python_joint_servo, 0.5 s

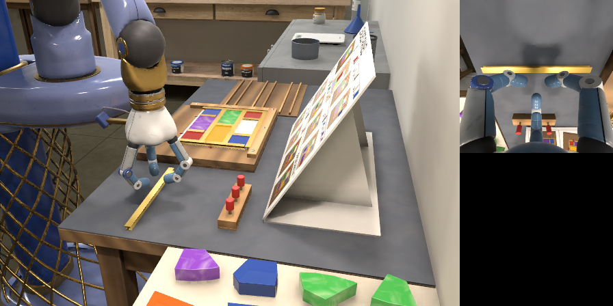R joints 45 42 7 103 -8 36 -95, 420 -297 33, 0 1 -100, 48 88 0, 30, tips 0 -24 132, 20 12 132, -20 11 132. Torso joints 586. Base. Camera 739 -929 435, -24 86 -45, 97 26 -2
arm.servo_j([0.787, 0.737, 0.127, 1.794, -0.143, 0.627, -1.650])
arm.gripper.move(0.030)
arm.move_thumb(0.000, -0.024, 0.132)
arm.move_index(0.020, 0.012, 0.132)
arm.move_middle(-0.020, 0.011, 0.132)
torso.move(0.586)
base.move(0.000, 0.000, 0.000)

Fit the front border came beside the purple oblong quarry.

arm.servo_j([0.801, 0.760, 0.121, 1.831, -0.152, 0.567, -1.658])
arm.gripper.move(0.031)
arm.move_index(0.019, 0.012, 0.132)
arm.move_middle(-0.020, 0.012, 0.133)
